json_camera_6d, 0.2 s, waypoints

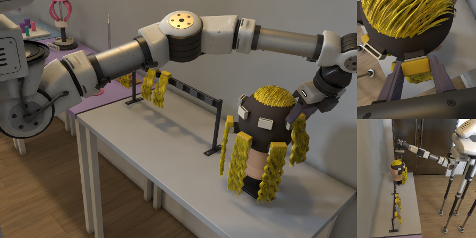R 308 -5 898, -25 59 77, 88 -18 43, 39. Base. Camera 739, 6 -86 -50
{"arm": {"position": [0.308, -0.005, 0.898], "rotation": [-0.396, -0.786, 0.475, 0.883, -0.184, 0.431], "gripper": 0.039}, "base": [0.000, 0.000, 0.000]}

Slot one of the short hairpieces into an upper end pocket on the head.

{"arm": {"position": [0.308, -0.001, 0.900], "rotation": [-0.397, -0.785, 0.476, 0.883, -0.185, 0.432], "gripper": 0.000}, "base": [0.000, 0.000, 0.000]}
